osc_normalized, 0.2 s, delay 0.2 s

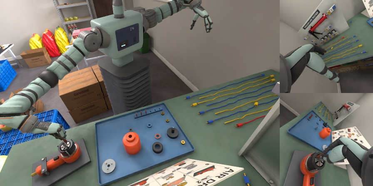R 371 -602 141, 7 5 -100, 68 73 8, 0, tips 15 32 104, 16 43 105, 5 38 52. L 455 233 362, 0 0 -100, -100 0 0, 81, tips 13 10 103, 18 -89 104, 3 -90 105. Base. Camera 846 -544 609, -61 47 -64, 67 73 -10

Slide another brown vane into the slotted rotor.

[0.004, 0.001, -0.010, 0.000, 0.000, 0.000, 1.00, 0.000, 0.000, 0.000, 0.000, 0.000, 0.000, 0.000, 0.000, 0.000, 0.000, 0.000, 0.000, 0.000, 0.000, 0.000, -1.00, 0.000, 0.000, 0.000, 0.000, 0.000, 0.000, 0.000, 0.000, 0.000, 0.000, 0.000, 0.000]
